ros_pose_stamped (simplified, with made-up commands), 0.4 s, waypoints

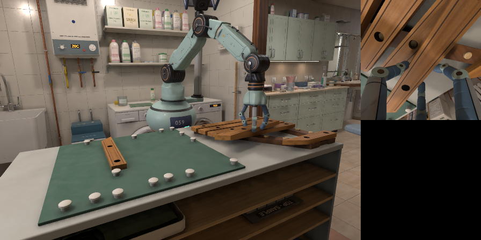R 585 95 77, 0 -1 -100, 96 27 0, 54, tips 0 -35 148, 26 23 147, -30 19 147. Base. Camera 1203 -534 294, -88 42 -21, 43 90 -3
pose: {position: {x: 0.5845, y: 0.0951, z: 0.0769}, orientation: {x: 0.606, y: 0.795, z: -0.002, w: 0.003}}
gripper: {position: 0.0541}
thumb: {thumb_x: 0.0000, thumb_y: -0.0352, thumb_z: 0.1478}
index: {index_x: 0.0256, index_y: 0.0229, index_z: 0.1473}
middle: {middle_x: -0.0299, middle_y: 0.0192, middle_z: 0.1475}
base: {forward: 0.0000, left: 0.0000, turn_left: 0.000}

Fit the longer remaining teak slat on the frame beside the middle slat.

pose: {position: {x: 0.6008, y: 0.1940, z: 0.0705}, orientation: {x: 0.687, y: 0.727, z: 0.000, w: 0.001}}
gripper: {position: 0.0403}
thumb: {thumb_x: 0.0000, thumb_y: -0.0134, thumb_z: 0.1407}
index: {index_x: 0.0241, index_y: 0.0148, index_z: 0.1463}
middle: {middle_x: -0.0229, middle_y: 0.0021, middle_z: 0.1432}
base: {forward: 0.0000, left: -0.0001, turn_left: 0.000}
